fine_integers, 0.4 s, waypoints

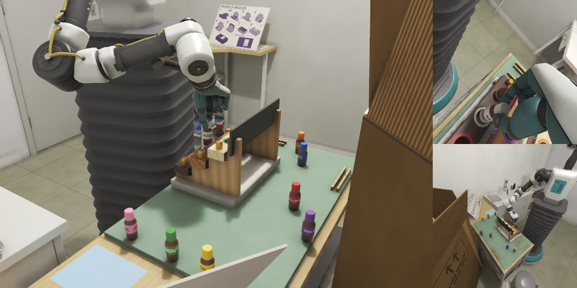R 303 -243 147, 0 0 -100, 3 100 0, 6, tips 15 32 124, 16 61 125, 6 45 63, -10 42 56, -22 42 51. Base. Camera 586 -1083 513, -27 86 -43, 96 29 0
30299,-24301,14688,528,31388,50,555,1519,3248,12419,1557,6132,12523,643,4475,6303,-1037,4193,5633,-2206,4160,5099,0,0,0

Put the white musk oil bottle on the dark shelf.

30420,-24269,14143,535,31390,43,0,1633,4212,12083,1760,5024,12231,629,4376,6424,-965,4123,5714,-2173,4158,5085,15,-32,0
